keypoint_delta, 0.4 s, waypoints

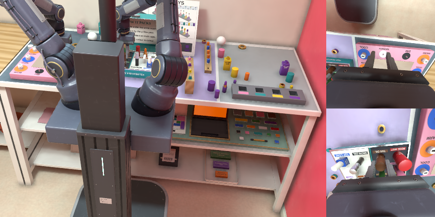R -159 870 1569, 0 100 0, -99 0 10, 28. L -430 822 1428, 0 100 0, -100 0 8, 32. Base. Camera 1749, 3 61 80, 100 -5 0

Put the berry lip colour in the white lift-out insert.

R500497501515500499485500502 L500500500500500500500500500 B500500500
